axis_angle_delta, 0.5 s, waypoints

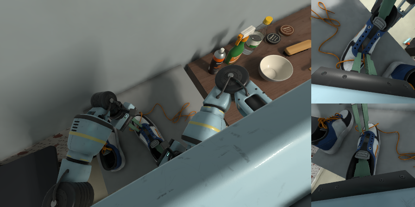R 374 -7 93, 65 23 -72, 34 -94 0, 0. L 498 15 90, -50 -15 -85, -39 92 6, 13. Base. Camera 307 -37 744, 33 -11 -94, -59 -80 -11

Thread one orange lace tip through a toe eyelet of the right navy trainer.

right position: 0.0 0.0 0.0
left position: -0.5 -0.3 1.1; rotation: 0.00 0.40 0.91 33.2
base: 0.0 0.0 0.0
